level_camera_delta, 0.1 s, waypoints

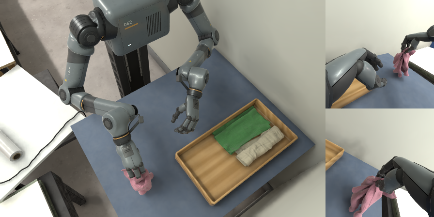R -103 937 275, 11 97 -21, 37 -23 -90, 1, tips 18 41 121, 24 58 124, 6 60 125, -13 52 121. L 44 937 463, -62 71 -35, -34 15 93, 35, tips 17 -21 123, 26 -73 125, 6 -73 125, -15 -73 121. Base. Camera 1938, -1 87 50, 100 1 0

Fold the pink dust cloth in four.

R515436514500500500499t502521490i499484493m500489495r500500500 L502485491501499516500t500500500i500500500m500500500r500501501 B500500500
